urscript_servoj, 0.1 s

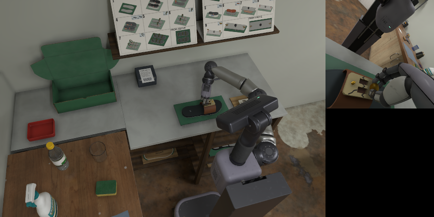R joints 106 22 74 61 -37 -104 -111, 493 -50 94, 0 1 -100, -88 48 1, 11, tips 13 28 104, 20 51 105, 5 51 105, -9 36 47. Torso joints 725. Base. Camera -339 448 1274, 57 -17 -80, -26 -97 2
servoj([1.8582, 0.3843, 1.2904, 1.0603, -0.6522, -1.8084, -1.9331])
rq_move(222)
set_thumb([0.013, 0.028, 0.104])
set_index([0.020, 0.051, 0.105])
set_middle([0.005, 0.051, 0.105])
set_ring([-0.009, 0.036, 0.047])
set_torso([0.725])
set_base([0.000, 0.000, 0.0000])

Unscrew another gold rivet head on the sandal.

servoj([1.8576, 0.3757, 1.2894, 1.0498, -0.6557, -1.8197, -1.9461])
rq_move(255)
set_thumb([0.011, 0.033, 0.102])
set_index([0.019, 0.049, 0.105])
set_middle([0.005, 0.048, 0.104])
set_base([0.000, 0.000, 0.0003])
